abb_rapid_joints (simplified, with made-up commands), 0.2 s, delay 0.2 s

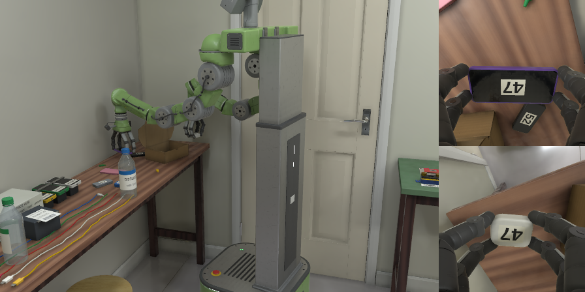R joints 0 -26 81 59 119 149 36, 461 -197 79, 1 0 -100, 11 99 0, 38, tips 19 -27 146, 18 27 146, -18 27 146, -18 -26 146. L joints -4 34 25 48 129 135 -63, 641 158 67, 0 0 -100, 96 -28 0, 104, tips 19 62 148, 18 -59 147, -18 -59 147, -18 62 147. Torso joints 611. Base. Camera -864 1759 704, 49 -82 -28, -86 -51 -1
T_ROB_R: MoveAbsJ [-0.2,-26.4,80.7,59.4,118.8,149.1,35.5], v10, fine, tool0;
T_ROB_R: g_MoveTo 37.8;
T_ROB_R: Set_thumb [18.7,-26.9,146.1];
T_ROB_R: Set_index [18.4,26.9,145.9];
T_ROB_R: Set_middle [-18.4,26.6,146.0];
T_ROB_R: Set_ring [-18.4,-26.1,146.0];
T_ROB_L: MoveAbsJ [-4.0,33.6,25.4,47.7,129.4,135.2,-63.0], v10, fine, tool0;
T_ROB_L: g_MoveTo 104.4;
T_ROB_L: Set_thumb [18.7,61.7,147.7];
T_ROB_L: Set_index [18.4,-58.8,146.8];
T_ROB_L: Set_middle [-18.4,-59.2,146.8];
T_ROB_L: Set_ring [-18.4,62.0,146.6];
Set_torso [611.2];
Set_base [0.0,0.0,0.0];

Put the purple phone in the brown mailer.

T_ROB_R: MoveAbsJ [-0.2,-26.2,80.5,59.3,118.9,149.0,35.6], v10, fine, tool0;
T_ROB_R: g_MoveTo 22.8;
T_ROB_R: Set_thumb [17.7,-16.5,143.0];
T_ROB_R: Set_index [21.4,12.9,141.9];
T_ROB_R: Set_middle [-15.4,12.7,142.0];
T_ROB_R: Set_ring [-15.4,-13.1,143.0];
T_ROB_L: MoveAbsJ [-4.3,13.6,47.5,55.0,108.6,159.5,-59.2], v500, fine, tool0;
T_ROB_L: g_MoveTo 89.8;
T_ROB_L: Set_thumb [18.5,47.6,149.5];
T_ROB_L: Set_index [18.4,-33.2,147.7];
T_ROB_L: Set_middle [-18.4,-32.1,147.7];
T_ROB_L: Set_ring [-18.4,32.0,147.6];
Set_base [-0.2,0.0,0.0];
